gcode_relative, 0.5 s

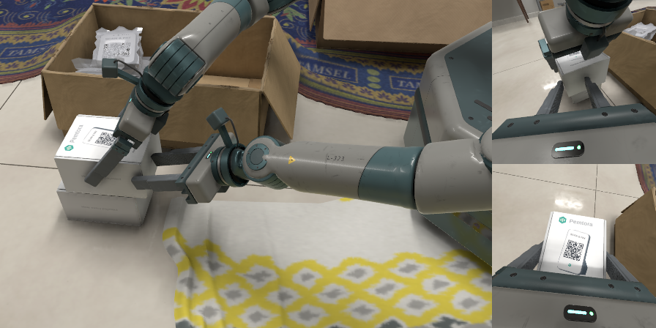R 726 -525 151, 44 -43 -79, -70 -71 0, 122. L 685 -428 156, 42 -80 -44, -89 -46 -1, 54. Camera 938 166 797, -44 -55 -71, -78 62 0

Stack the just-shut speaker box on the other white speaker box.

T1 G91 G1 X2.9 Y-5.6 Z-7.0 A0.0 B0.0 C0.0 S120.2
T2 G91 G1 X-3.9 Y18.9 Z-6.3 A0.0 B0.0 C0.0 S54.0
